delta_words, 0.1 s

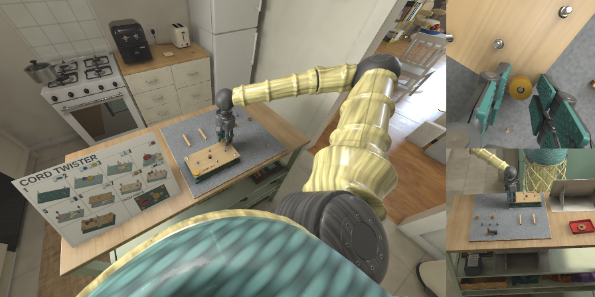R 10 605 575, 0 100 -1, -76 1 65, 36. Base. Head -36 50. Camera 1594, 0 76 65, 100 0 0

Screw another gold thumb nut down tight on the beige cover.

R left 1 up 1 ccw 25 tipleft 1 B500500500
